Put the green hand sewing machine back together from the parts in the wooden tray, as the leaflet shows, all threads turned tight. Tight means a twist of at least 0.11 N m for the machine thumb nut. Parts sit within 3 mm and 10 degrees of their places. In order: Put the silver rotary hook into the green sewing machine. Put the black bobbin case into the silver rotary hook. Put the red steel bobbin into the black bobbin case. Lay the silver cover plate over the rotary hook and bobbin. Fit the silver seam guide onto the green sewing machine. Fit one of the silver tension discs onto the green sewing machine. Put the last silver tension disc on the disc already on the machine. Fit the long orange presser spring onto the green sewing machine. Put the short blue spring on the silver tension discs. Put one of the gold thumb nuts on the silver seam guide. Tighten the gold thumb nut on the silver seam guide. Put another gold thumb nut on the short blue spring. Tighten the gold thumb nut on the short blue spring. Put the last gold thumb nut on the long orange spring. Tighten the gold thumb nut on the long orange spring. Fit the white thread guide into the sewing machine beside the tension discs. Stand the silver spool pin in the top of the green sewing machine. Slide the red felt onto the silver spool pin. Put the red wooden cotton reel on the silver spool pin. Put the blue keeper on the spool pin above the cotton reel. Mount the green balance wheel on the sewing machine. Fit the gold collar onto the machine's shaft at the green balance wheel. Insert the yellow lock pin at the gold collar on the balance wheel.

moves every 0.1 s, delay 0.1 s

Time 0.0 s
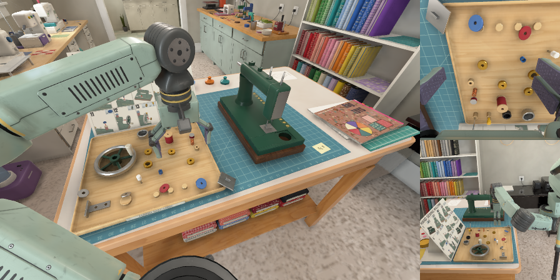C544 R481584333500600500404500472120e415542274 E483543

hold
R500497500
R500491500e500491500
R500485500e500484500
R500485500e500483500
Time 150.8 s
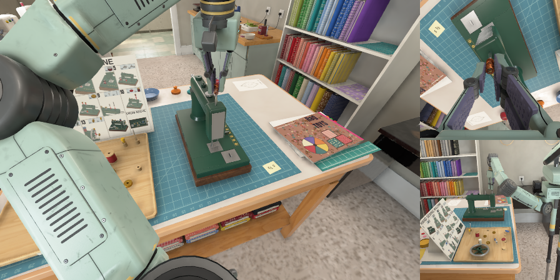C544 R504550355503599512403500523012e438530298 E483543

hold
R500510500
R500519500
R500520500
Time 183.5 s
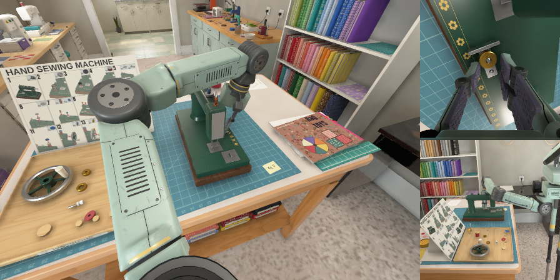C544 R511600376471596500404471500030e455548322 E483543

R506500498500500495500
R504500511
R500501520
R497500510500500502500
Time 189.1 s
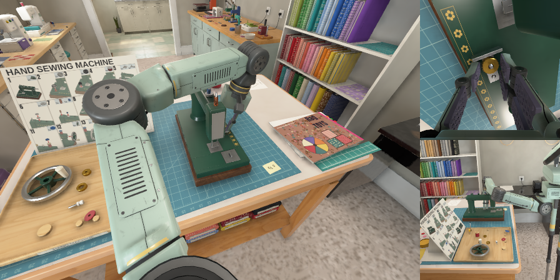C544 R512600375475597500403475500030e455549323 E483543

R497500509500500503500
R494500493500500505500
R495499487
R499499489
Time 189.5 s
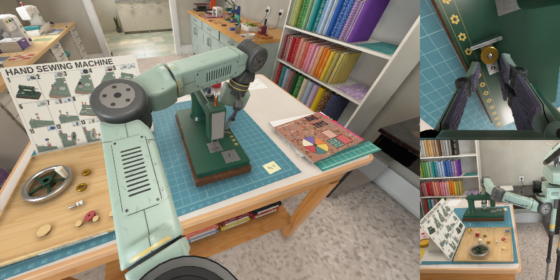C544 R511600377472596500404472500030e456549323 E483543

R503500492500500498500
R505500498500500496500
R504500511499500497500
R501501519
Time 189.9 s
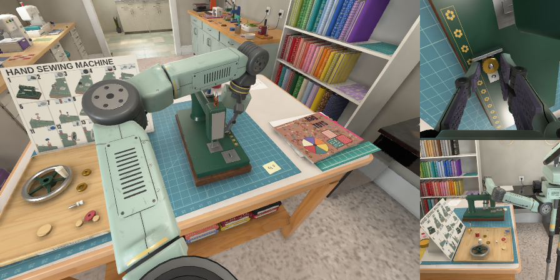C544 R512600375475597500403475499030e455549323 E483543

R497500509500500502500
R494499494501501505500
R495499487
R499500488500500501500
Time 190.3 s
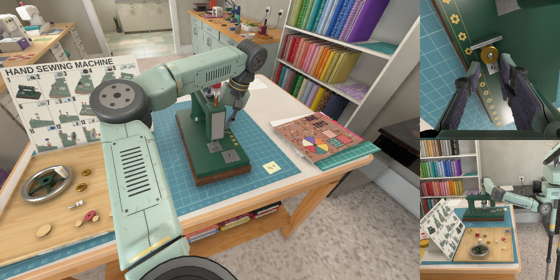C544 R511600377471596501404471500030e456548323 E483543

R503500491499500498500
R505500497499500496500
R504501511499500496500
R501501519499500499500
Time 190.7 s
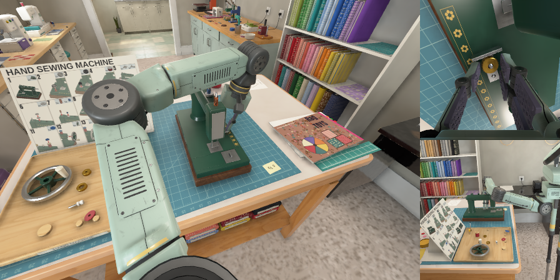C544 R512600375475597500403475500030e455549323 E483543

R497500509500500503500
R494499494500500505500
R495499487
R499500489501497501500
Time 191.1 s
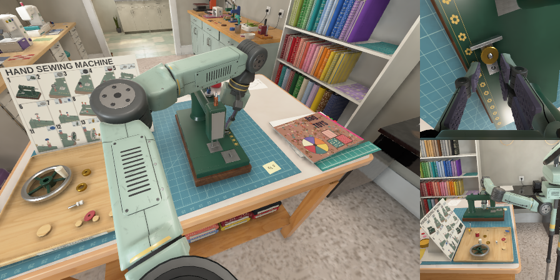C544 R511600377472596500404472500030e456549323 E483543

R500500493500485499500
R500500498500474496500
R500500501500480497500
R500500501499493499500
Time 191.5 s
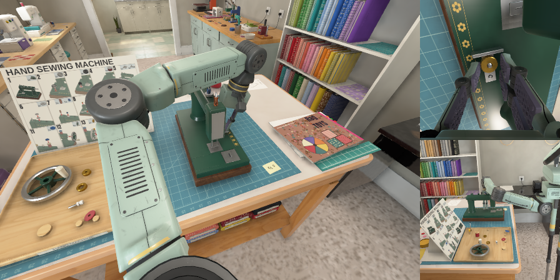C544 R511600375476597494406475476029e456549323 E483543

hold
R500500500500500500500
hold
hold
hold
